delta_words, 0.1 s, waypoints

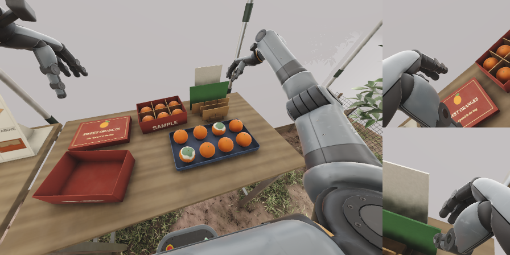R 221 324 686, -44 89 -15, -27 3 96, 26, tips 17 26 123, 25 68 125, 6 68 124, -13 40 67. L -329 168 331, 0 100 0, 20 0 -98, 96, tips 17 13 122, 29 -106 123, 6 -107 125, -18 -107 121. Base. Head -12 47. Camera 507, 0 73 69, 100 0 0

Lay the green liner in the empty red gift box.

R left 8 down 9 near 6 cw 2 open 1t501500500i500500500m500500500r500499500 L near 1 tipaway 0 B500500500
